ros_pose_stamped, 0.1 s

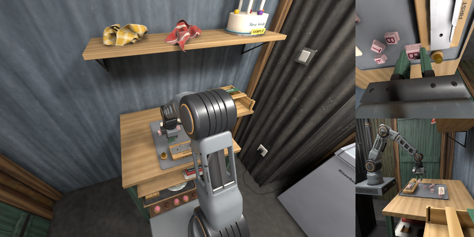R 485 9 938, 1 0 -100, -100 3 -1, 23. Base. Camera 19 138 1523, 69 -25 -67, -34 -94 0
pose: {position: {x: 0.4845, y: 0.0093, z: 0.9384}, orientation: {x: -0.697, y: 0.717, z: -0.002, w: 0.005}}
gripper: {position: 0.0228}
base: {forward: 0.0000, left: 0.0000, turn_left: 0.000}

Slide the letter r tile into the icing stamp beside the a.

pose: {position: {x: 0.4620, y: 0.0176, z: 0.9363}, orientation: {x: -0.698, y: 0.716, z: -0.003, w: 0.005}}
gripper: {position: 0.0107}
base: {forward: 0.0001, left: 0.0000, turn_left: 0.000}
